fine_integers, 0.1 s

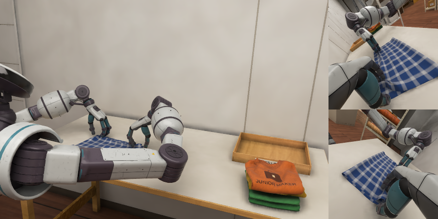R 800 -202 832, 1 0 -100, -13 99 0, 50, tips 21 22 153, 30 93 155, 6 93 155. L 829 86 832, 1 0 -100, -1 100 0, 51, tips 21 -22 153, 30 -94 155, 6 -93 154. Base. Camera -487 -923 1487, 87 39 -30, 42 -91 3
80019,-20209,83246,-2054,31212,-52,5038,2129,2242,15323,3003,9307,15471,568,9334,15463,82882,8558,83240,-131,31290,72,5056,2130,-2228,15327,2985,-9359,15458,555,-9289,15435,0,0,0

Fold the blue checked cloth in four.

80020,-20514,83237,-1806,31299,-56,5026,2123,2238,15308,3006,9284,15450,571,9358,15469,82968,8860,83233,-121,31306,86,5056,2126,-2242,15329,2979,-9366,15465,550,-9303,15435,-3,-1,0
